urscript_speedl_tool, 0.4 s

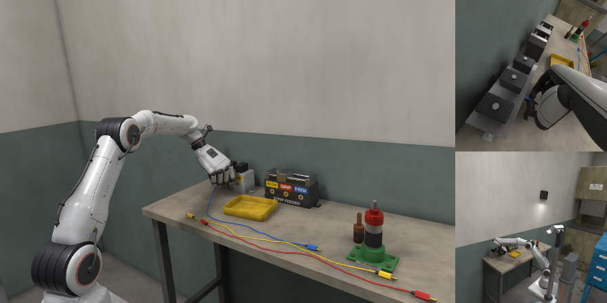R -57 461 1260, 4 96 28, 76 15 -63, 0, tips 24 53 154, 26 79 157, 9 64 89, -14 61 79, -31 59 72. Base. Camera 1355, -2 24 97, 100 8 0

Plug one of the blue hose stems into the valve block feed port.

speedl(in_tool([0.024, 0.001, 0.006, 0.00, 0.00, 0.00]), a=5)
rq_move(254)
set_thumb([0.002, 0.008, -0.007])
set_index([0.003, -0.010, -0.010])
set_middle([0.000, 0.000, 0.000])
set_ring([0.000, 0.000, 0.000])
set_little([0.000, 0.000, 0.000])
set_base([0.000, 0.000, 0.000])
